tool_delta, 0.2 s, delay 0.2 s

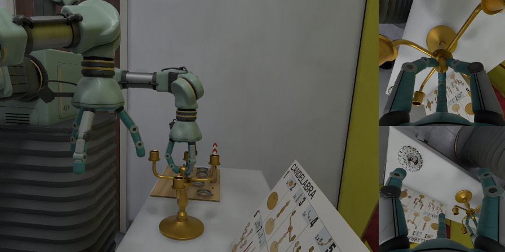R -170 156 535, 0 100 0, 10 0 99, 142, tips 0 -82 147, 71 41 147, -71 41 147. L -5 273 809, 0 100 1, 54 0 84, 22, tips 0 19 146, 17 -10 146, -16 -9 147. Base. Camera 464, 1 17 99, 100 -4 0

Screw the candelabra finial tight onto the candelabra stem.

R500500500 L501500499500500621485t500480489i476515484m527515482 B500500500
